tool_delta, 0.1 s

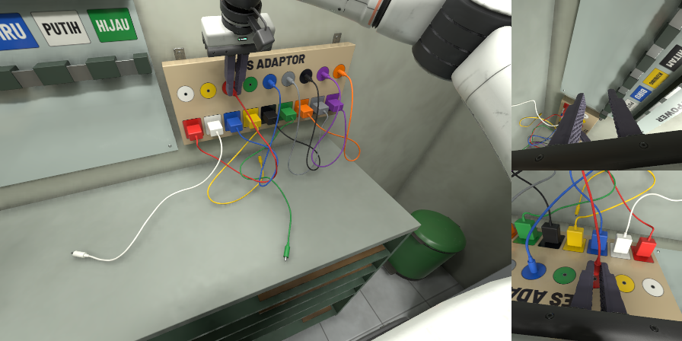R -55 224 537, -15 90 41, -94 0 -35, 11. L -491 250 169, 14 12 98, -56 -81 18, 40. Base. Head -22 43. Camera 496, 0 68 73, 100 0 0

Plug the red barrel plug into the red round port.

R495500503500500501490 L500500500 B500500500 E500500
